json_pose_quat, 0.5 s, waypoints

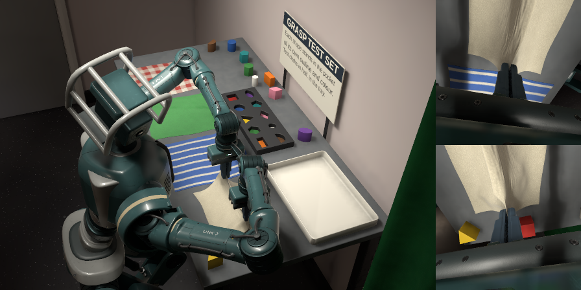R 344 -166 94, -1 2 -100, 100 -2 -1, 3. L 346 27 93, -1 -1 -100, -100 -1 1, 2. Base. Camera -87 -1070 1247, 26 71 -66, 94 -35 0
{"right": {"position": [0.344, -0.166, 0.094], "rotation": [0.008, -0.714, -0.701, -0.003], "gripper": 0.003}, "left": {"position": [0.346, 0.027, 0.093], "rotation": [0.005, 0.710, -0.704, -0.001], "gripper": 0.002}, "base": [0.000, 0.000, 0.000]}

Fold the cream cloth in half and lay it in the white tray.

{"right": {"position": [0.349, -0.166, 0.155], "rotation": [0.012, -0.713, -0.701, -0.005], "gripper": 0.002}, "left": {"position": [0.350, 0.026, 0.152], "rotation": [0.003, 0.708, -0.706, 0.000], "gripper": 0.001}}
